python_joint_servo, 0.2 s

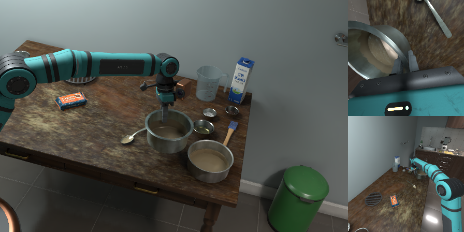R joints 5 26 74 -16 83 15, 891 -141 140, -7 -27 -96, 29 91 -28, 14. Camera 140 -1178 1172, 48 62 -62, 84 -52 13
arm.servo_j([0.095, 0.446, 1.292, -0.281, 1.452, 0.255])
arm.gripper.move(0.014)

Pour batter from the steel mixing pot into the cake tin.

arm.servo_j([0.075, 0.386, 1.438, -0.290, 1.382, 0.297])
arm.gripper.move(0.000)
